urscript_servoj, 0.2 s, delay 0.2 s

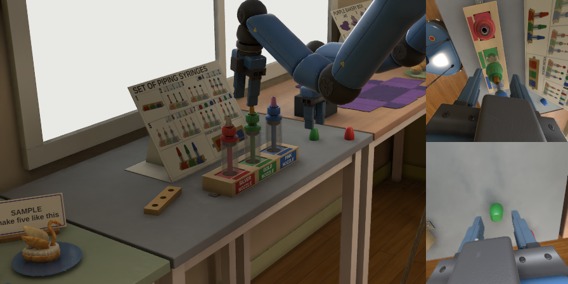R joints 8 31 57 0 -88 -6, 607 -290 916, -1 0 -100, -4 -100 0, 53. L joints -13 30 90 0 -112 83, 600 91 1089, 13 -3 -99, 93 -35 13, 53. Torso joints 817. Base. Camera -394 1478 1554, 59 -74 -33, -79 -62 -3
servoj([0.1396, 0.5395, 0.9913, 0.0007, -1.5361, -0.1035]) # right
rq_move(112) # right
servoj([-0.2353, 0.5174, 1.5754, -0.0029, -1.9590, 1.4411]) # left
rq_move(111) # left
set_torso([0.817])
set_base([0.000, 0.000, 0.0000])

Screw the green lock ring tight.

servoj([0.1395, 0.5384, 0.9932, 0.0010, -1.5369, -0.1027]) # right
servoj([-0.2629, 0.5358, 1.5348, 0.0019, -1.9541, 2.4121]) # left
set_base([0.000, 0.000, -0.0001])
